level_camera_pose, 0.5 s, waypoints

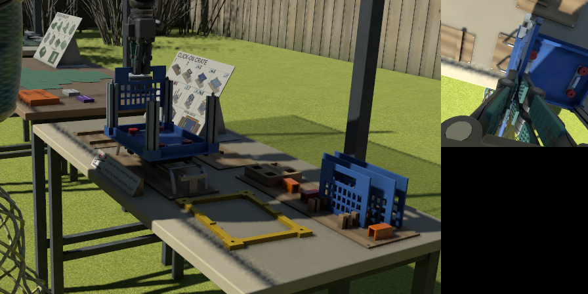R -221 276 1784, 0 100 0, 54 0 -84, 4. Base. Camera 562, 1 27 96, 100 -5 0
R445569696500600500554500416004 B500500500

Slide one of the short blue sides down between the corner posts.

R445580696500600500555500416000
